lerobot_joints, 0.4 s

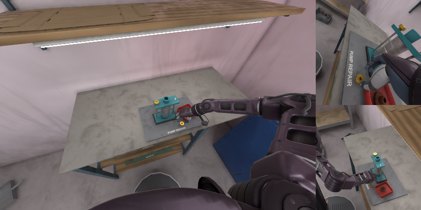R joints 85 62 -123 102 112 -23 -49, 430 -200 956, 1 0 -100, 39 92 0, 33, tips 12 17 104, 20 62 105, 5 62 105, -8 34 55, -18 33 50. Torso joints 811. Base. Head -7 52. Camera 126 -12 1525, 62 -7 -78, -12 -99 0
{"j1.pos": 84.9, "j2.pos": 61.6, "j3.pos": -122.8, "j4.pos": 102.5, "j5.pos": 111.6, "j6.pos": -22.8, "j7.pos": -49.4, "grip.pos": 40, "thumb_x.pos": 12.3, "thumb_y.pos": 16.7, "thumb_z.pos": 104.2, "index_x.pos": 20.3, "index_y.pos": 61.6, "index_z.pos": 104.7, "middle_x.pos": 5.3, "middle_y.pos": 62.3, "middle_z.pos": 104.8, "ring_x.pos": -8.0, "ring_y.pos": 34.2, "ring_z.pos": 55.1, "little_x.pos": -17.6, "little_y.pos": 32.7, "little_z.pos": 50.1, "t1.pos": 810.6, "forward.pos": 0.0, "left.pos": 0.0, "turn_left.pos": 0.0, "pan.pos": -7.0, "tilt.pos": 51.6}

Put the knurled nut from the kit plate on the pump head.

{"j1.pos": 79.3, "j2.pos": 60.3, "j3.pos": -120.0, "j4.pos": 98.9, "j5.pos": 114.7, "j6.pos": -22.4, "j7.pos": -54.8, "grip.pos": 41, "thumb_x.pos": 12.2, "thumb_y.pos": 16.8, "thumb_z.pos": 104.2, "index_x.pos": 20.4, "index_y.pos": 61.6, "index_z.pos": 104.7, "middle_x.pos": 5.3, "middle_y.pos": 62.1, "middle_z.pos": 104.8, "ring_x.pos": -8.1, "ring_y.pos": 34.5, "ring_z.pos": 54.5, "little_x.pos": -17.4, "little_y.pos": 32.6, "little_z.pos": 50.1, "t1.pos": 810.6, "forward.pos": 0.0, "left.pos": 0.0, "turn_left.pos": 0.0, "pan.pos": -7.0, "tilt.pos": 51.6}
